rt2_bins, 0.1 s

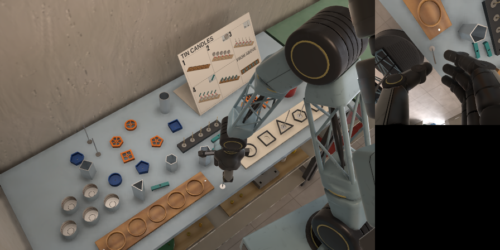R 457 103 155, 12 -6 -99, 89 -43 13, 20, tips 0 -23 176, 30 21 178, 0 21 178, -30 20 178. Base. Camera -69 531 1349, 52 -27 -81, -46 -89 0

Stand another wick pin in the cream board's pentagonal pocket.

0 128 128 122 128 128 128 221 128 128 128 128 128 128 128 128 128 128 128 128 128 128 128
